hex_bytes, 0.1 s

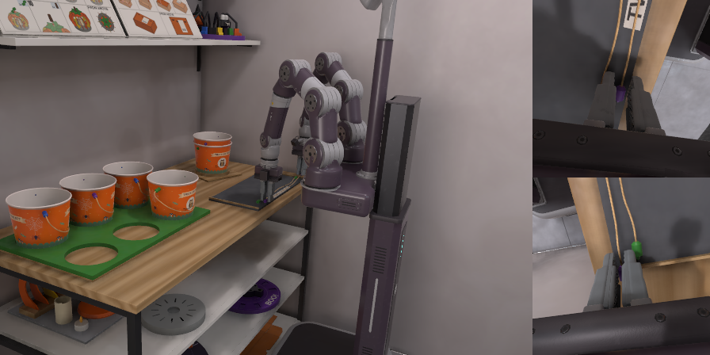R 186 588 2066, -7 98 -16, -90 0 43, 10. L 37 603 1747, 0 100 0, 91 0 -42, 18. Base. Camera 628, 2 29 96, 100 -6 0

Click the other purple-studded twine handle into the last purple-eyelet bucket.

800800800800800800FFF800800800800800800CF8800800800
